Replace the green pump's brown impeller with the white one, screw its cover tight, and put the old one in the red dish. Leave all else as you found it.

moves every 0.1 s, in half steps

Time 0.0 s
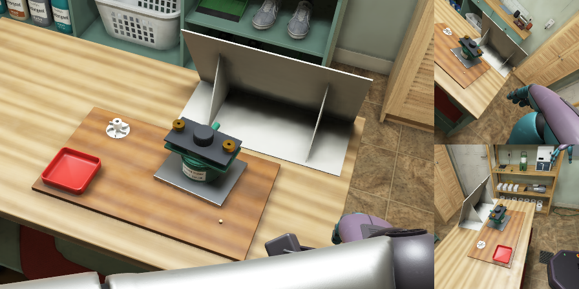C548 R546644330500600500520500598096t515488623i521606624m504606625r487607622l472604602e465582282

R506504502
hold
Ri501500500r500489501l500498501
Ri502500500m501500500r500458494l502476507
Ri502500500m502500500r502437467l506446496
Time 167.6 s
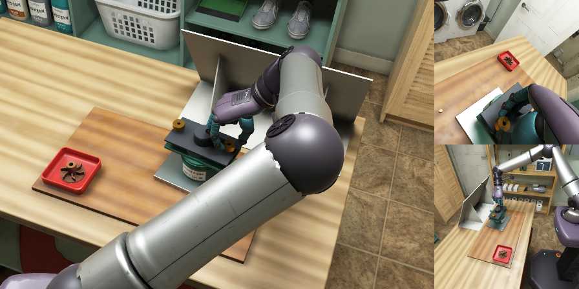C548 R518702439500600500402500520018t513529624i524561625m507562625r490542557l478541552e532620358

R499500498500650500500
R498502499500650500500
R499500498500636500500
R499500496502608501500
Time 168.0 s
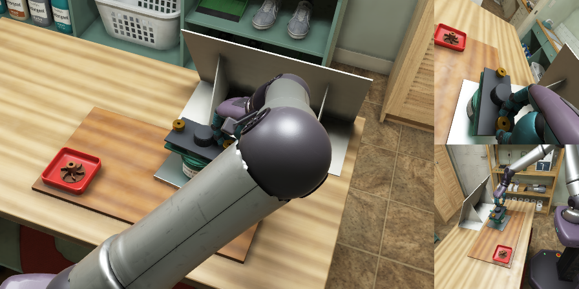C548 R518703439500600499445500584018t514529624i524561625m506562625r490543556l478542551e524605346

R499500496502580499500
R499500496501562498500
R499500496501552498500t506523492i497488496
R499500498500550500500
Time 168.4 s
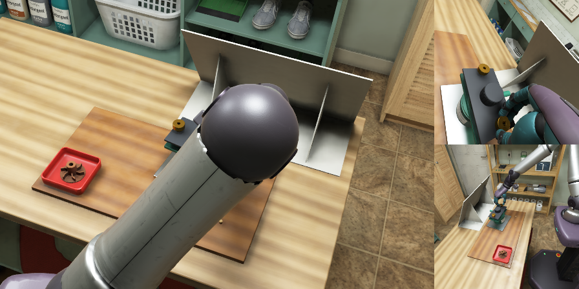C548 R518703439500600500478500598018t515529624i524562625m506562625r490543556l478542551e513597345

R499500498500550500500
R497500497500554500500
R497500497501558498500
R497500497501562498500
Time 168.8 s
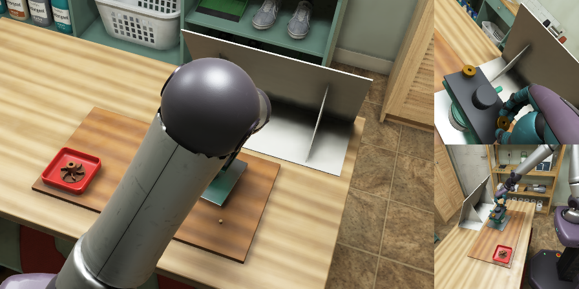C548 R518703439500600500508500600018t516529624i524562625m506562625r490543556l478542551e503592348

R497500497501562498500e398470547
R497500497500560500500
R497500497500554500500
R497500497500552500500e394492552
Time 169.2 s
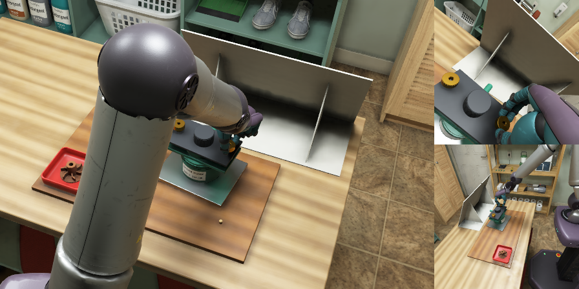C548 R518703439499600500539500592018t516529624i524562625m506562625r490543556l478542551e487588355

R497500497498548499500
R497500497498548499500
R497500497498548499500t503522492i498486495
R497502497499554498500e388518554
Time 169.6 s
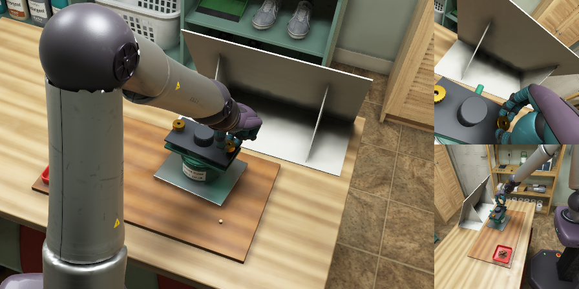C548 R518703439499600500562501578018t516530624i524562625m506562625r490543556l478542551e471588363

R497500497499562498500
R499500498499570498500e385536556
R499500498499576498500
R499500498499594498500
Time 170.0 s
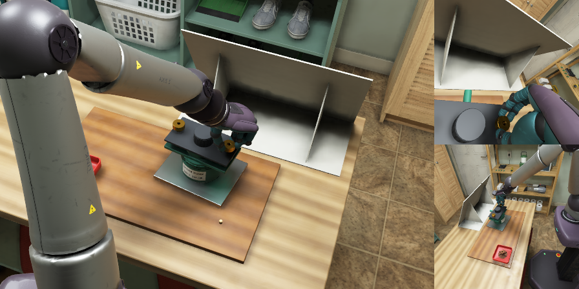C548 R518703439499600500587501550018t515530624i524562625m506562625r490543556l478542551e454592371

R499500498499616498500
R499500498499636498500
R499500498499644498500e431606599
R499500498498648499500
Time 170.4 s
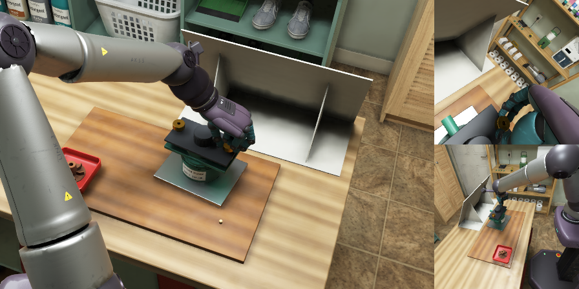C548 R518703439500600501598500480018t516530624i524562625m506562625r490543556l478542551e437606384

R499500498500648500500
R499500498500648500500
R499500498498648501500
R499500498498638501500
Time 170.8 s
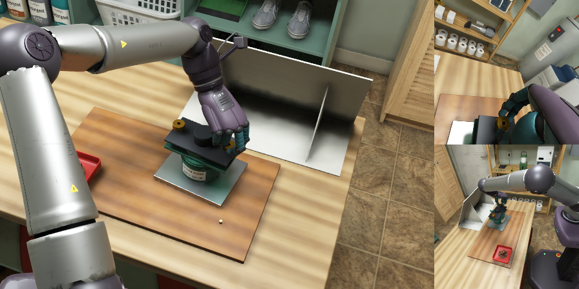C548 R518703439501600501553500416018t515529624i524562625m506562625r490543556l478542551e440621399

R499500498497626503500
R499500498499608504500
R499500498499592504500
R499500498499576502500
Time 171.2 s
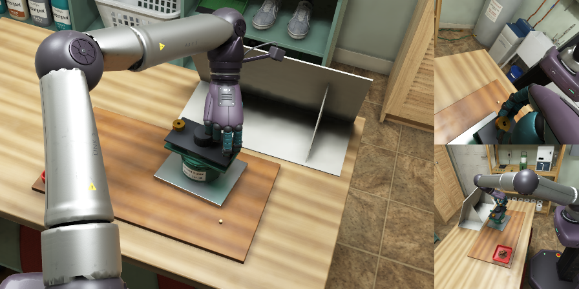C548 R519703439501600500497500400018t513529624i524561625m506563625r490543556l478542551e452629407

R499500498499564502500
R497500497499546502500t508523493
hold
hold
